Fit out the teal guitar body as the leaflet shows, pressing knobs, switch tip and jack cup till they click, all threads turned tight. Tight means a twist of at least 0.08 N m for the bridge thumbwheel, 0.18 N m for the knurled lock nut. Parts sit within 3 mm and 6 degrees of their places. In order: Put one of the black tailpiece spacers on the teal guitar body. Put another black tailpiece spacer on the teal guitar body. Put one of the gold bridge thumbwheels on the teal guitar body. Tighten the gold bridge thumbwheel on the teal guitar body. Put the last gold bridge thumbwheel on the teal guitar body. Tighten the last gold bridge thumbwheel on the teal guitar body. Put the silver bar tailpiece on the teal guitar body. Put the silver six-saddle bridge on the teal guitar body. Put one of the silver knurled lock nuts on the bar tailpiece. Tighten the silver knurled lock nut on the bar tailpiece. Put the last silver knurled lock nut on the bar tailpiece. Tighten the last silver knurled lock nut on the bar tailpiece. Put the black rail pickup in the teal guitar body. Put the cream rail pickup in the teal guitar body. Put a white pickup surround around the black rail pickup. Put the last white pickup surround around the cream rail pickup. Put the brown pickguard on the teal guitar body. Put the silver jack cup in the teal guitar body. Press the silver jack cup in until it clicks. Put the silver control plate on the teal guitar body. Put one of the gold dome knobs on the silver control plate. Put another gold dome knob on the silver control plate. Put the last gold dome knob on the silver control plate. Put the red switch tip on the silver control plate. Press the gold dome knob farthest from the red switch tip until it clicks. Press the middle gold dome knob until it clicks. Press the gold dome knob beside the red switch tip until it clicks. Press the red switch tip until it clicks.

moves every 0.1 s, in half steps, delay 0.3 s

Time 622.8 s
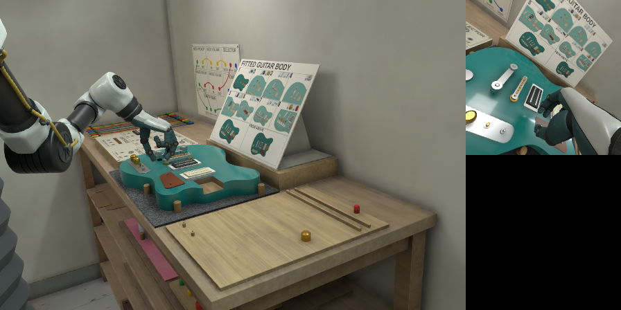C516 R451580520500600500595500531021t515529624i523565625m506565625r490541566l479539559e412548434

R576496417498530499500
R575498419500530500500
R575498419500528500500
R576498417498528499500
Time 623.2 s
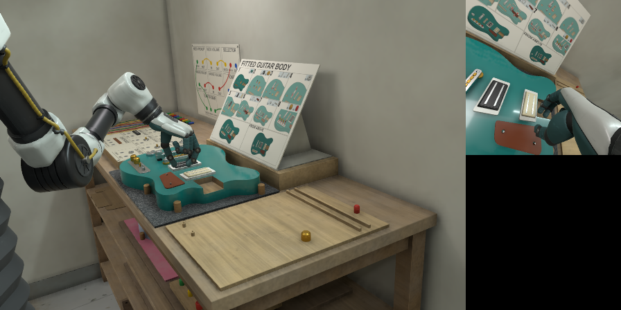C516 R466580505500600500599500513021t515529624i523565625m506565625r490541566l479539559e421551427

R576498417498530499500
R577500418500530500500
R575502419500528500500
R575502419498530499500
